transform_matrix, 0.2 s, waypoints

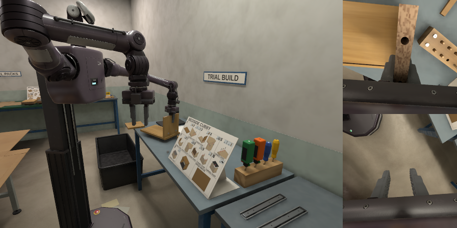R 444 -289 366, 0 0 -100, 100 0 0, 36. L 499 436 159, -2 1 -100, 82 -57 -2, 16. Base. Camera 620 -910 556, -9 97 -24, 100 9 0
right matrix: 0.001 1.000 0.000 0.444 1.000 -0.001 0.001 -0.289 0.001 0.000 -1.000 0.366; gripper: 0.036
left matrix: 0.573 0.819 -0.023 0.499 0.820 -0.573 0.011 0.436 -0.004 -0.025 -1.000 0.159; gripper: 0.016
base: 0.000 0.000 0.000

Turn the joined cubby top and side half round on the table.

right matrix: 0.001 1.000 0.000 0.444 1.000 -0.001 0.002 -0.289 0.002 0.000 -1.000 0.367
left matrix: 0.311 0.950 -0.041 0.512 0.950 -0.310 0.026 0.480 0.011 -0.047 -0.999 0.164; gripper: 0.001
